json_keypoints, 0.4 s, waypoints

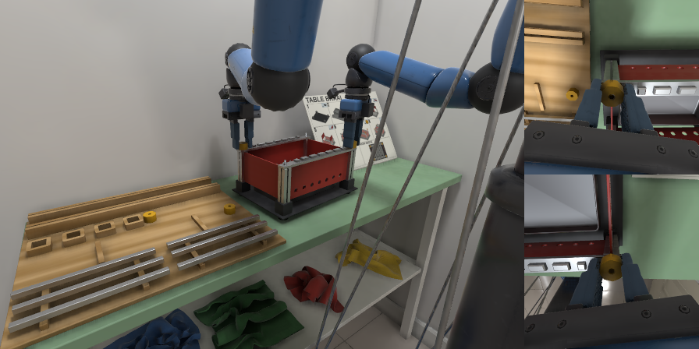R 432 -109 159, 0 0 -100, 49 -87 0, 28. L 508 198 159, 0 0 -100, 17 -99 0, 29. Base. Camera -263 379 362, 89 -28 -35, -30 -95 0
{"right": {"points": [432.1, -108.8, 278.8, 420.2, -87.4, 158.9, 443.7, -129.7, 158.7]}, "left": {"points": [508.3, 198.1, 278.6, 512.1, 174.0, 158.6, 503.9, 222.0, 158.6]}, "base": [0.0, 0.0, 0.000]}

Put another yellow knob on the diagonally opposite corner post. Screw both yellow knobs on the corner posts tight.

{"right": {"points": [432.2, -108.8, 278.5, 416.7, -80.8, 158.6, 447.5, -136.2, 158.4]}, "left": {"points": [508.5, 198.1, 278.3, 513.6, 166.7, 158.3, 502.8, 229.4, 158.3]}, "base": [0.0, -0.1, 0.000]}
